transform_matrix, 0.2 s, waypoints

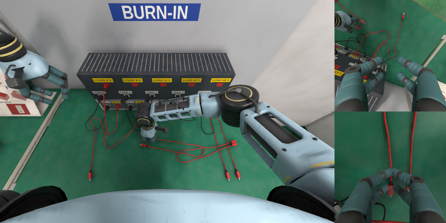R 377 84 31, 0 0 -100, -97 22 0, 0, tips 19 -2 130, 19 6 131, -19 12 130, -19 -10 130. L 389 351 347, 0 0 -100, -42 91 0, 29, tips 19 23 131, 19 -23 131, -19 -22 131, -19 23 131. Base. Head 0 57. Camera 124 2 651, 55 0 -84, 0 -100 0
right matrix: -0.224 -0.974 0.001 0.377 -0.974 0.224 0.001 0.084 -0.001 -0.001 -1.000 0.031; gripper: 0.000; thumb: 0.019 -0.002 0.130; index: 0.019 0.006 0.131; middle: -0.019 0.012 0.130; ring: -0.019 -0.010 0.130
left matrix: -0.907 -0.421 -0.003 0.389 -0.421 0.907 -0.004 0.351 0.005 -0.002 -1.000 0.347; gripper: 0.029; thumb: 0.019 0.023 0.131; index: 0.019 -0.023 0.131; middle: -0.019 -0.022 0.131; ring: -0.019 0.023 0.131
base: 0.000 0.000 0.000
head: -0.001 0.988

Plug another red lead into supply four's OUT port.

right matrix: -0.485 -0.874 0.002 0.377 -0.874 0.485 -0.001 0.024 0.000 -0.002 -1.000 0.071; thumb: 0.018 0.037 0.092; index: 0.019 -0.044 0.067; middle: -0.019 -0.038 0.073; ring: -0.019 0.039 0.071
left matrix: -0.908 -0.418 -0.005 0.389 -0.418 0.908 -0.001 0.350 0.005 0.002 -1.000 0.347
